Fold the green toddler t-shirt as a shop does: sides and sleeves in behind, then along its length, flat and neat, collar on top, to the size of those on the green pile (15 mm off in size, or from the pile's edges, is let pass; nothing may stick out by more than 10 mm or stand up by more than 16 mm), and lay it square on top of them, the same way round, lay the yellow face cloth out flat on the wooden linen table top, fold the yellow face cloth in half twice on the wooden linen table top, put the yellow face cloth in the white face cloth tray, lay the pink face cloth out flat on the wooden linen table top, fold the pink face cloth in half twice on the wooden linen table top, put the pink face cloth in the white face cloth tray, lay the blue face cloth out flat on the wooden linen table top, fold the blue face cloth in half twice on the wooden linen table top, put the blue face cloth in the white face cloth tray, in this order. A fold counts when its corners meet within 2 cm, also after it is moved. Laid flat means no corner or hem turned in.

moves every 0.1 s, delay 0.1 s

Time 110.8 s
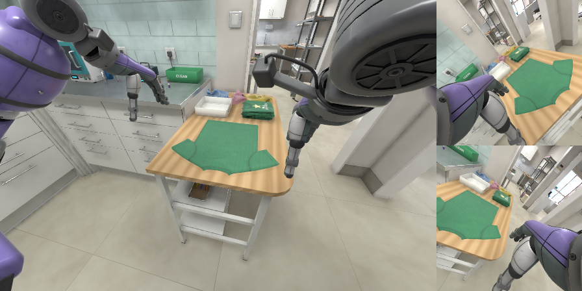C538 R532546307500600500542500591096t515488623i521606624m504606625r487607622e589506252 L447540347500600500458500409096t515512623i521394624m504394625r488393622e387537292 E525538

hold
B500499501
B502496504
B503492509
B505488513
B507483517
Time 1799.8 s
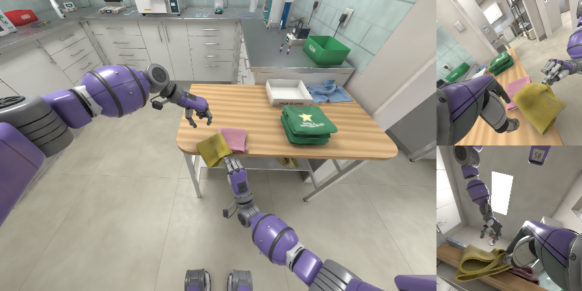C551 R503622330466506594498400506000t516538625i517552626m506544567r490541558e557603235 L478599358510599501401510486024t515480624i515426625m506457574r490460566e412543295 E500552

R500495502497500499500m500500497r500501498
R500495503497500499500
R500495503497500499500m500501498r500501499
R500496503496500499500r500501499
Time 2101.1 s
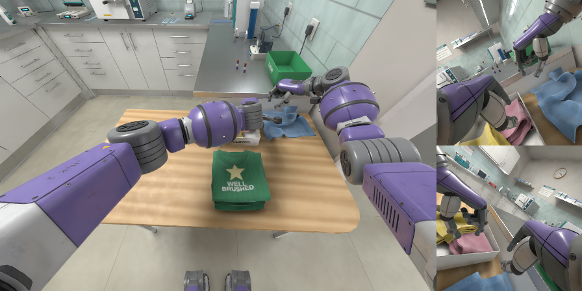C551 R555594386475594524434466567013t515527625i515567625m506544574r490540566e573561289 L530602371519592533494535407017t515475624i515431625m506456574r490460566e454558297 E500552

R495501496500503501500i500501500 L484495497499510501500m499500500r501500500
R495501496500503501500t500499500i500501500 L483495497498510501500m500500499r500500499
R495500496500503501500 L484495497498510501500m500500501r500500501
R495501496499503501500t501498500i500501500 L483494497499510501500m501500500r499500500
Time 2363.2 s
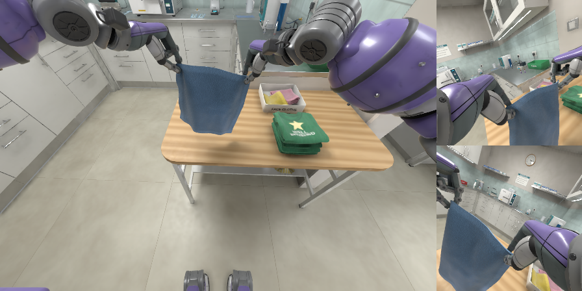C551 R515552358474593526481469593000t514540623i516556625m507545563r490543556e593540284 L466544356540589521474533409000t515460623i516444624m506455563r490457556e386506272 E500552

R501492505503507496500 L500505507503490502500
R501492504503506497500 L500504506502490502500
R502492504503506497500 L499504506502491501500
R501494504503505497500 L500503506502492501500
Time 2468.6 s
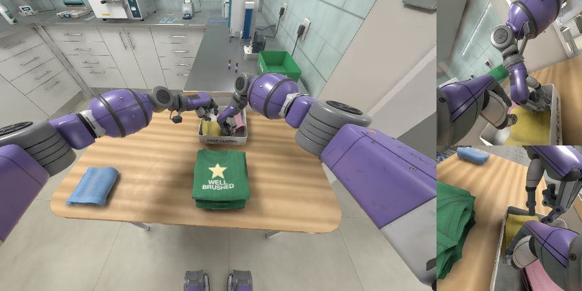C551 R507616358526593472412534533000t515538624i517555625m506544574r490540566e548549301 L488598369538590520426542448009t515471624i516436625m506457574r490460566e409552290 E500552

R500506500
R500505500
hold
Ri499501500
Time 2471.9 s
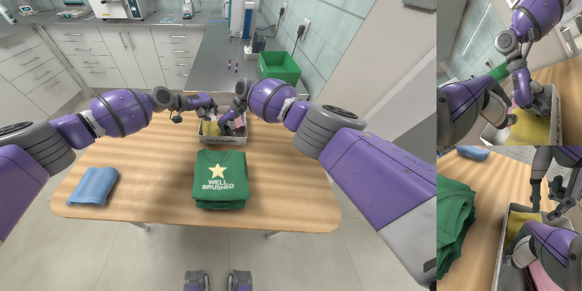C551 R508620358525593473412534533000t515538624i516555624m506544574r491540567e547551301 L488598369538590520426542448009t515471624i516436625m506457574r490460566e409552290 E500552

R503502504r500501500
R503502504m499500500r499501500
R503502504
R503503503
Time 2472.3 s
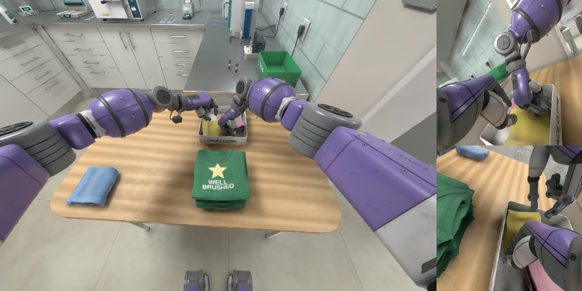C551 R508620359525593473412534533000t515538624i516555625m506544575r490540566e545551301 L488598369538590520426542448009t515471624i516436625m506457574r490460566e409552290 E500552

R503503503i499503501
R503502504r500500499
R503502504i499504502
R503503504m501500500
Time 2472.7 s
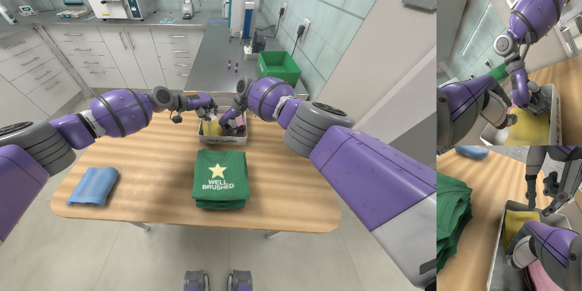C551 R509620360525593473412534533000t515538624i516554625m506543574r490540566e541550301 L488598369538590520426542448009t515471624i516436625m506457574r490460566e409552290 E500552

R503503503
Ri499505501
R502503501i499506501
Ri499507501r501500501
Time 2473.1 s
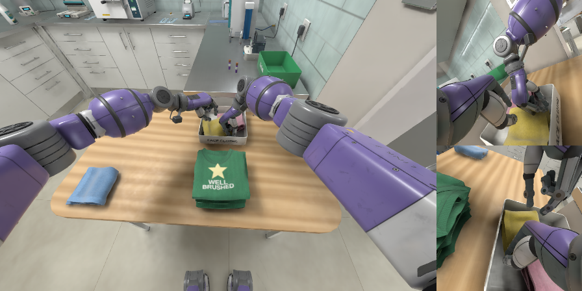C551 R509620361525593473412534533000t515538624i516553625m506543574r490540566e538549301 L488598369538590520426542448009t515471624i516436625m506457574r490460566e409552290 E500552

hold
hold
Ri498507502
R502502501500502499500i498508502
R502502502501503500500
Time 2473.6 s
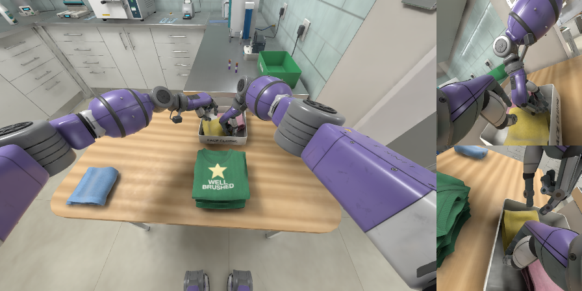C551 R509620362525593473412534533000t515538624i516554625m507543574r491540566e537549301 L488598369538590520426542448009t515471624i516436625m506457574r490460566e409552290 E500552

R502503502503504500500m499500500r499500500
R502504501503504500500
R502503501503504500500
R502503502503504500500
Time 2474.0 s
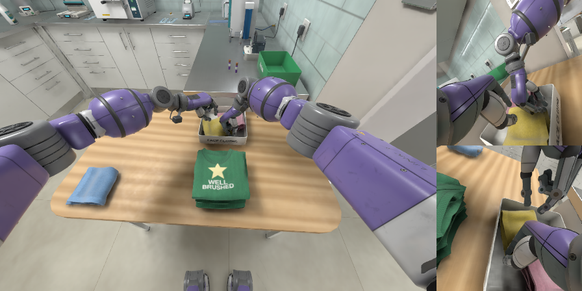C551 R509620362524594475413532538000t515538624i516555625m506543574r490540566e544550301 L488598369538590520426542448009t515471624i516436625m506457574r490460566e408552290 E500552

R502503503503505500500i498507502
R502503503503505500500
R502503502504504501500m501500500
R502503502503504500500
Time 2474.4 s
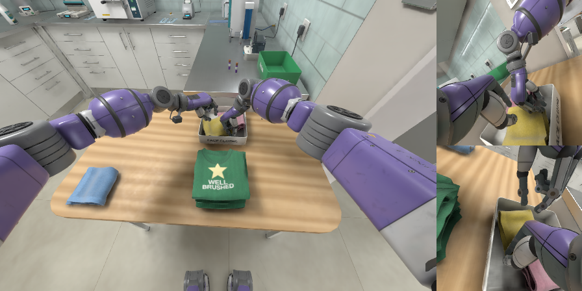C551 R510620363521595479416529546000t515538624i516555626m506543574r490540566e551552300 L488598369538590520426542448009t515471624i516436625m506457574r490460566e409552290 E500552

R502504501502503500500
hold
R501503500m500500499
hold
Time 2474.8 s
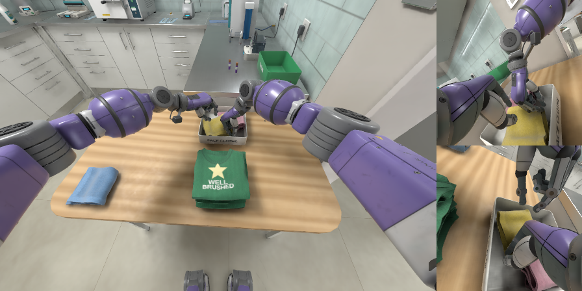C551 R510620364520596480417528548000t515538624i516555626m507544574r490540566e553552300 L488598369538590520426542448009t515471624i516436625m506457574r490460566e409552290 E500552

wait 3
Rm500500501
Ri499507501
hold
R500500500
R501498500m499500500
R502494500
R504488501
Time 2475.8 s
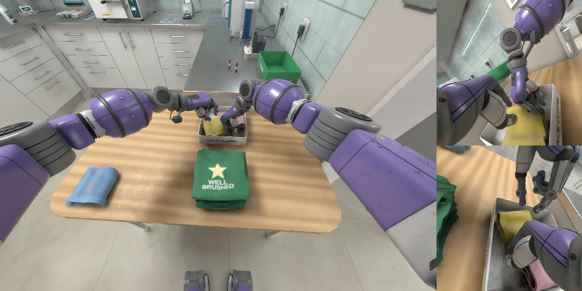C551 R510619363521596480417528548000t515538624i516559626m506544575r490540566e553552300 L488598369538590520426542448009t515471624i516436625m506457574r490460566e409552290 E500552

R504483502i499502501
R505480504i500498500m501500500
R507480505i501495499
R508479506i501495499
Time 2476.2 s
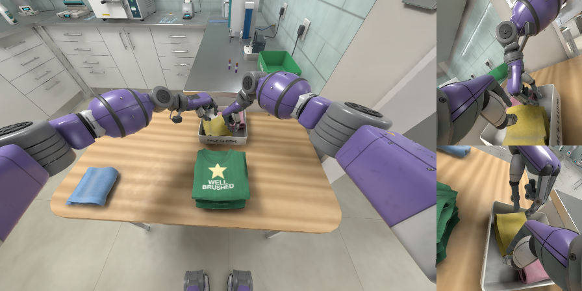C551 R512611365521596480417528548000t515538624i516559626m506544575r490540566e556548300 L488598369538590520426542448009t515471624i516436625m506457574r490460566e409552290 E500552

R508482507501501502500
R508486508505504505500
R509491508509506508500
R510492508510507510500
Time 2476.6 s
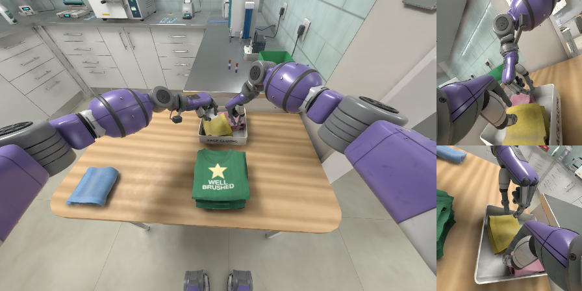C551 R515605368514598485418520554000t515538624i516556626m507544575r490540566e563547299 L488598369538590520426542448009t515471624i516436625m506457574r490460566e409552290 E500552

R509492508510507510500
R508493508510507510500
R508493508510507510500
R509493508510507510500e523505487
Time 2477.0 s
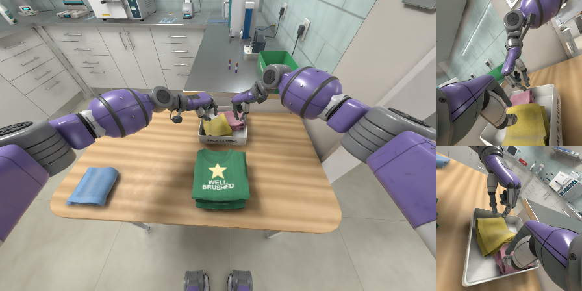C551 R518603371501600497422503562000t515538624i516556626m507544575r490540566e571549295 L488598369538590520426542448009t515471624i516436625m506457574r490460566e409552290 E500552

R510493508510507510500
R509493507510507510500
R507494506508506508500
R504496503505503504500
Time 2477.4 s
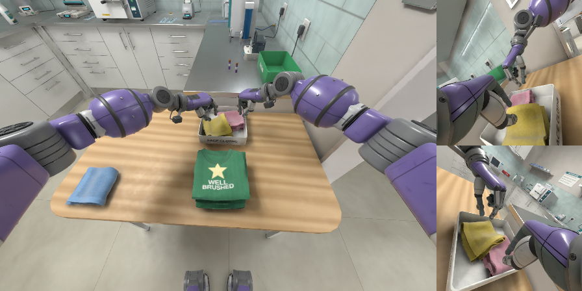C551 R521600375488599512429483568000t515538624i516556626m507544575r490540566e580552290 L488598369538590520426542448009t515471624i516436625m506457574r490460566e409552290 E500552

hold
R500501500
hold
L501500500499501501500t500502500i499498500
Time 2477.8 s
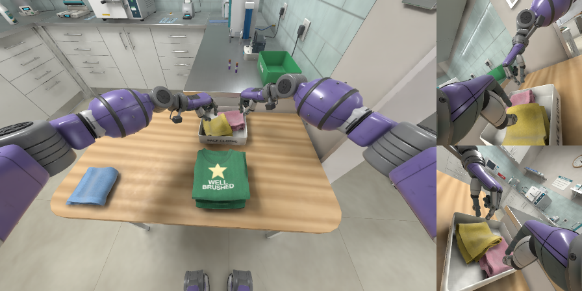C551 R522599376486598515431480569000t515538624i516556626m507544575r490540566e582553289 L488598369538590520426542448009t515471624i516436625m506457574r490460566e409552290 E500552

L503500500497503504500
L505500500496505507500t500504500i500496500
L508500499496506509500
L510502498494508510500t500505500i500495500
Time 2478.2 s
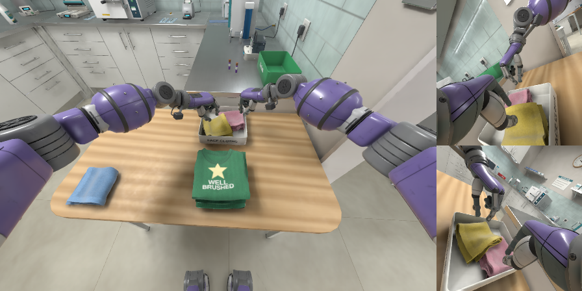C551 R522599376486598515431480569000t515538624i516556626m507544575r490540566e581553289 L489599369532593515421535450014t515474624i515434625m506457574r490460566e411551292 E500552

L512503498493509511500
L514504497493510512500t500505500i499495500
L515506496493510513500i500496500
L516508495493509513500t500505500i500495500
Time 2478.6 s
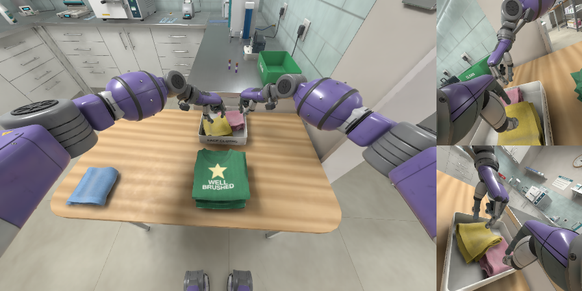C551 R522599376486598515431480569000t515538624i516556626m507544575r490540566e581553289 L494600367519598503411518459021t515479624i515428625m506457574r490460566e420546298 E500552

L516509495494509512500i500496500
L515515494495507510500
L515525493
L512532493499501502500
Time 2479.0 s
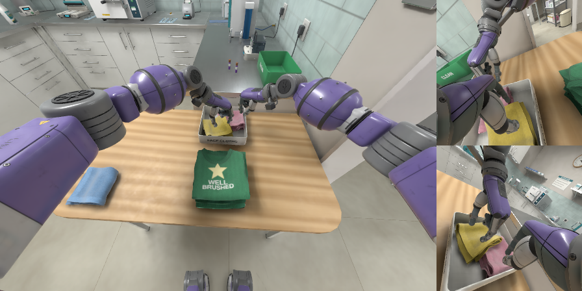C551 R522599376486598515431480569000t515538624i516556626m507544575r490540566e581553289 L499606365503600493405501469027t515482624i515424625m506457574r490460566e435544302 E500552

L506531495
L502522498
L500511500
L500504500
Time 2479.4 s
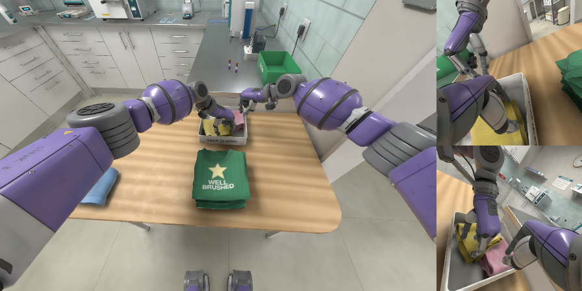C551 R522599376486598515431480569000t515538624i516556626m507544575r490540566e581553289 L502616363502600493405500469028t515483624i515424625m506457574r490460566e440550301 E500552

hold
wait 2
L500501500
L500502500500501499500
L500504500
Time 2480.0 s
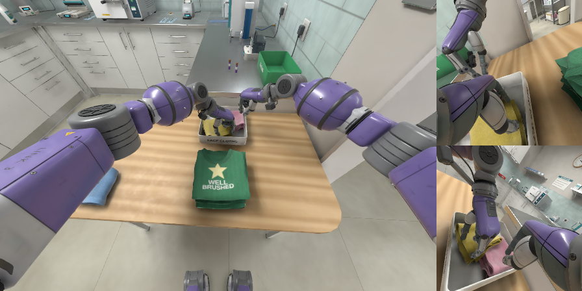C551 R522599376486598515431480569000t515538624i516556626m507544575r490540566e581553289 L502617363502600493405500469028t515483624i515424625m506457574r490460566e441551301 E500552

L500505500
L500504500
L500503500
hold
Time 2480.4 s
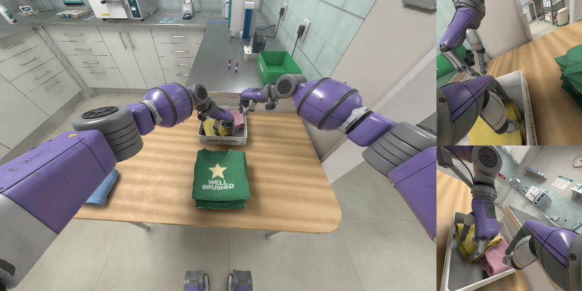C551 R522599376486598515431480569000t515538624i516556626m507544575r490540566e581553289 L502618363503600493405501470028t515483624i515424625m506457574r490460566e441552300 E500552

Lt501501501i500500501
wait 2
L500502500
L500503500
hold
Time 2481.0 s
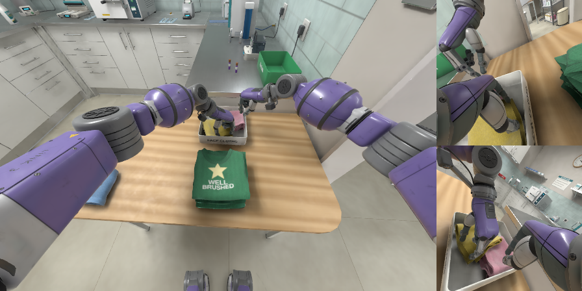C551 R522599376486598515431480569000t515538624i516556626m507544575r490540566e581553289 L502619363503600493405501470028t515483625i515424626m506457574r490460566e442552300 E500552

Lt501501500
Li500499499
L500503500t501501499
hold
hold
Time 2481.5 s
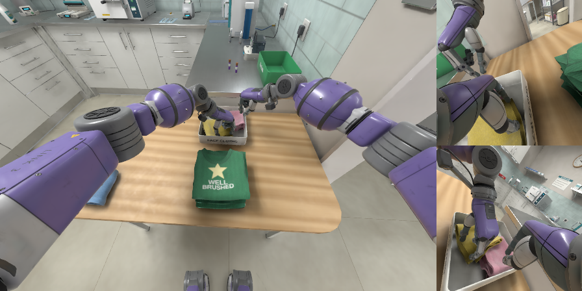C551 R522599376486598515431480569000t515538624i516556626m507544575r490540566e581553289 L502619363503600493405501470028t515483624i515424625m506457574r490460566e442552300 E500552

L500503499
L499503499t500499500i500500501
L498503499t501493500i501507500m500500499r500500499
Lt501486498i501513498m500500497r500500497
L498503499t501483498i501516497
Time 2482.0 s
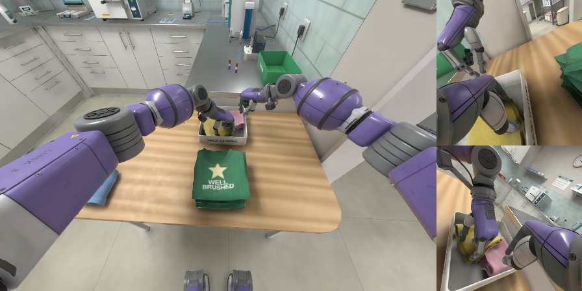C551 R522599376486598515431480569000t515538624i516556626m507544575r490540566e581553289 L502619363503600493405501470027t515482624i515425625m506457574r490460566e442552300 E500552

L497503499t501485497i501513497m500500497r500500497
L497503499m500500497r500500497
L498503499t500493499i501507499m500500497
L498503499t500496500i500504500m500500497r500500497
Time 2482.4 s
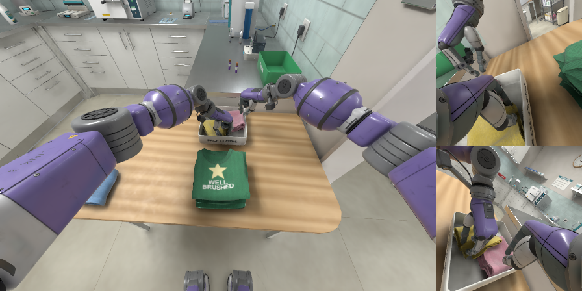C551 R522599376486598515431480569000t515538624i516556626m507544575r490540566e581553289 L501619363503600493405501470007t516469622i516437623m506457570r490460562e441552300 E500552

L498503499t500493499i501508499m500500497
L497503499t500494499i500507498m500500497r500499497
L497504499t500494499i501508498m500500497
L496504499t500496500i500506499m500499498r500499498
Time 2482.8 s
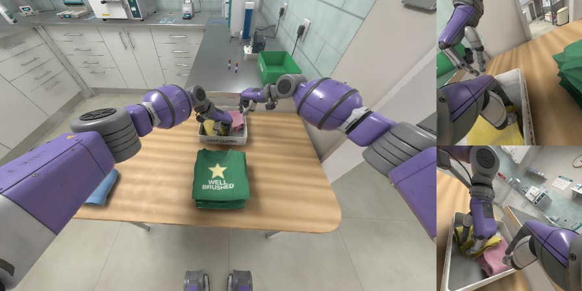C551 R522599376486598515431480569000t515538624i516556626m507544575r490540566e581553289 L500619363503600493405501470005t516467622i516438624m507457566r490459558e440553300 E500552

L496503499500500500500t501492499i502509498r500499499
L496504499t501491498i502511497m500499499r500499499
L496504499t501489497i502514496m500499499r500499499
L496504498
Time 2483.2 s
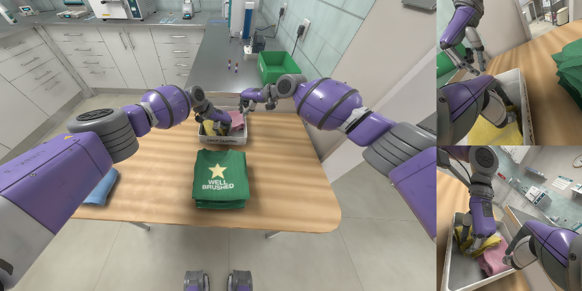C551 R522599376486598515431480569000t515538624i516556626m507544575r490540566e581553289 L499619363503600494405501470004t516465623i516437625m507456564r490458557e439553300 E500552

Li502514496
L496504499t501490497i502514496
L496503499t501489497
L496504499
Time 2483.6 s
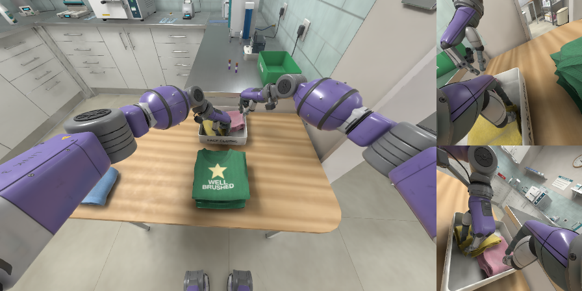C551 R522599376486598515431480569000t515538624i516556626m507544575r490540566e581553289 L499619362503600494405501470004t515465623i516438625m507455563r490457556e437553300 E500552

L496504499i502515495
L496504499
L496504498t501489496
L496504498
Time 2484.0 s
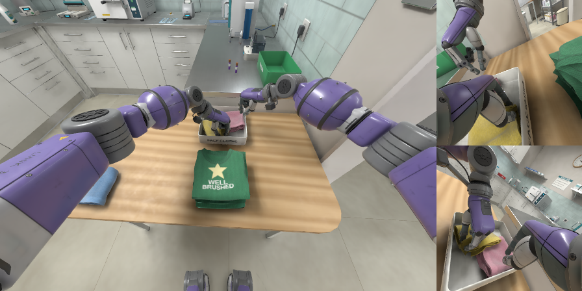C551 R522599376486598515431480569000t515538624i516556626m507544575r490540566e581553289 L498619362503600494405501470003t515464623i515438625m507455563r490457556e436553300 E500552

L496504499
L496503499
hold
hold
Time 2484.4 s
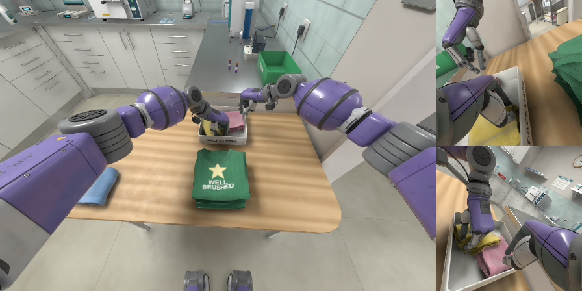C551 R522599376486598515431480569000t515538624i516556626m507544575r490540566e581553289 L497619362503600494405501470003t515464623i515438625m507455563r490457556e435553299 E500552

L498504500
hold
hold
hold
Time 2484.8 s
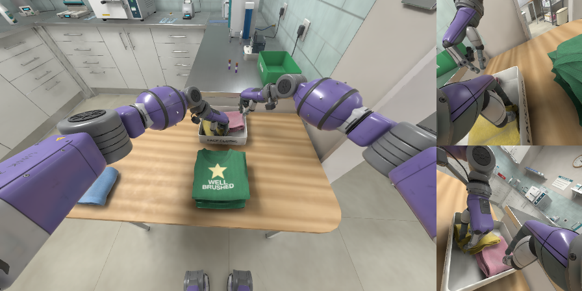C551 R522599376486598515431480569000t515538624i516556626m507544575r490540566e581553289 L497619362503600494405501470003t515464623i515438625m507455563r490457556e435553299 E500552

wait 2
L499499500
L499497500
L499496501
L498495501500500499500
L498493502501500497500
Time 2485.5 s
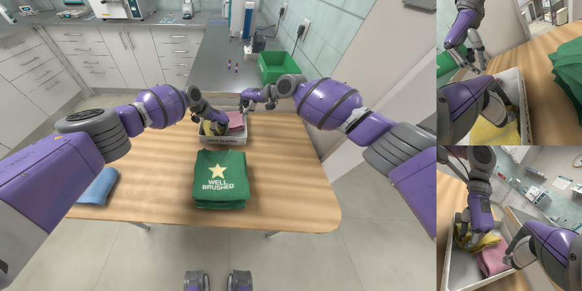C551 R522599376486598515431480569000t515538624i516556626m507544575r490540566e581553289 L497618361503600493405501470003t515464623i515438625m507455563r490457556e435552299 E500552

L497492502503499495500
L497492502503499494500
L496491502503499493500
R500500500 L497491502503499492500
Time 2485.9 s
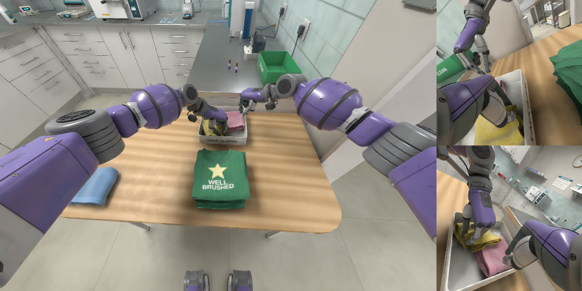C551 R522599376486598515431480569000t515538624i516556626m507544575r490540566e582553289 L496615363510599497405509469002t515464623i515439625m507455563r490457556e429553298 E500552

L496492502504498493500
L496492502503498493500
L496492502503499493500
L497492502503499493500
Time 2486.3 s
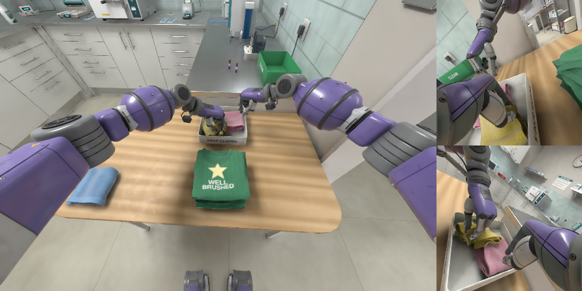C551 R522599376486598515431480569000t515538624i516556626m507544575r490540566e582553289 L494611364520598502407520468002t515464623i515438625m507455563r490457556e424555296 E500552

L497493502503499494500
L498495501502499496500
hold
hold
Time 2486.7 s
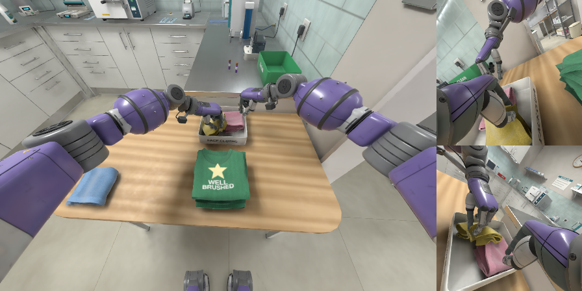C551 R522599376486598515431480569000t515538624i516556626m507544575r490540566e581553289 L494609364527596505409527467002t515463622i515439625m507455563r490457556e421556295 E500552

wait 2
L500500500
L500500499500501500500
L500500498500502500500
L500500497500503500500
L500500496499503500500
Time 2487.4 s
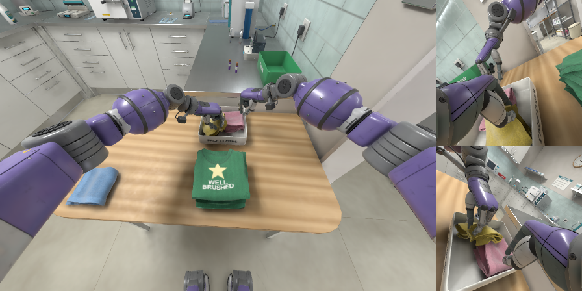C551 R522599376486598515431480569000t515538624i516556626m507544575r490540566e581553289 L494609364527596505409527469002t515463622i515439625m507455563r490457556e421556295 E500552

L500500496499503500500
L500500496499503500500
L500500496499503500500
L500500496499503501500t501490497
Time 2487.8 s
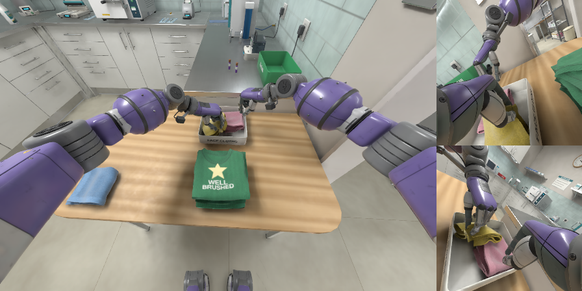C551 R522599376486598515431480569000t515538624i516556626m507544575r490540566e581553289 L494609362527596503407526473002t515463622i515439625m507455563r490457556e422556295 E500552

L500500496499503501500
L500500496499503500500
L500500497499503500500
L500500496499503501500
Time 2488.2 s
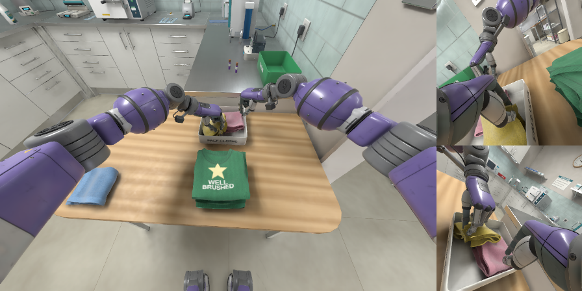C551 R522599376486598515431480569000t515538624i516556626m507544575r490540566e581553289 L494609361526597500406525476002t515464623i515439625m507455563r490457556e422556295 E500552

hold
L500500499500501500500
hold
hold
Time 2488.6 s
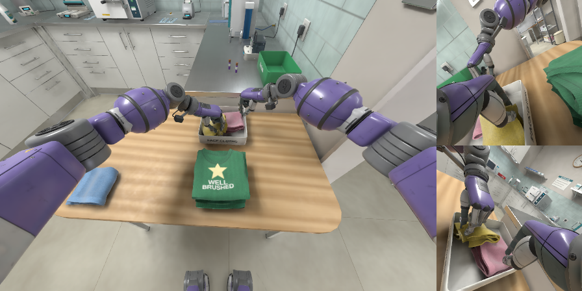C551 R522599376486598515431480569000t515538624i516556626m507544575r490540566e581553289 L494609360525597499406525478002t516464623i515439625m507455563r490457556e423556295 E500552

hold
R499500500497502499500 L500500499499501500500
R498500499494505497500 L500500499498502500500
R496501499492507494500 L501500499498503500500
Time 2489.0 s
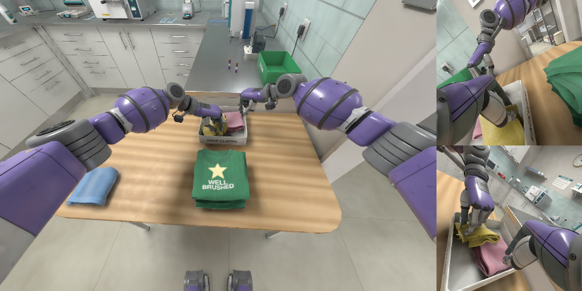C551 R521599376487598513431481570000t515538624i516556626m507544575r490540566e581553289 L494609359525597498405525479002t516464623i515439625m507455563r490457556e423556295 E500552

R494501498491508493500 L501500499498504501500
R492502497490508492500 L501500499498504501500
R491503496490509492500 L501500500497504501500
R489506496489510491500 L501501500497505501500
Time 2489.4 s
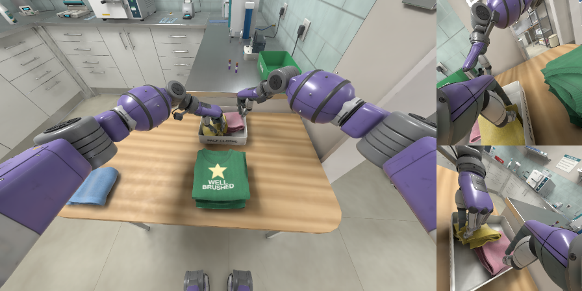C551 R520600374496600502438496578000t515538624i516556626m507544575r490540566e577549293 L494609359524597494404523483002t516464623i515439625m507455563r490457556e426555296 E500552

R488508496489509492500 L500501500497505501500
R487511496492507494500 L500501499498504501500
R487515495495505495500 L501501500498503501500
R486521495497503497500 L501502500498503501500
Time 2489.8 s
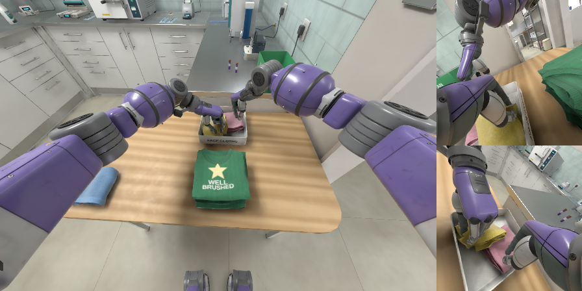C551 R515603372506599488449514585000t515538624i516556626m507544575r490540566e568547297 L494609358523597489403522488002t517464623i515439625m507455563r490457556e432554298 E500552

R487524496 L501503500
R491518497
hold
hold
